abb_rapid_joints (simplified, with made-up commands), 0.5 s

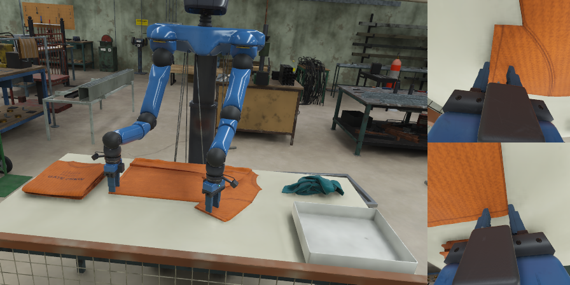R joints 12 27 71 0 -97 -102, 585 -320 29, 0 0 -100, 100 0 0, 41. L joints -8 49 32 0 -80 -114, 679 133 30, 0 0 -100, -85 53 0, 40. Torso joints 690. Base. Camera 1823 178 736, -94 -5 -35, -7 100 6
T_ROB_R: MoveAbsJ [11.7,26.6,70.9,0.0,-97.5,-101.7], v10, fine, tool0;
T_ROB_R: g_MoveTo 41.2;
T_ROB_L: MoveAbsJ [-7.9,48.7,31.8,0.0,-80.3,-114.1], v10, fine, tool0;
T_ROB_L: g_MoveTo 39.8;
Set_torso [690.4];
Set_base [0.0,0.0,0.0];

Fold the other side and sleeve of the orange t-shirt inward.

T_ROB_R: MoveAbsJ [11.5,26.8,67.9,0.0,-94.6,-101.5], v40, fine, tool0;
T_ROB_R: g_MoveTo 38.2;
T_ROB_L: MoveAbsJ [-7.9,50.5,25.4,0.0,-75.7,-114.1], v60, fine, tool0;
Set_base [0.1,0.1,0.0];
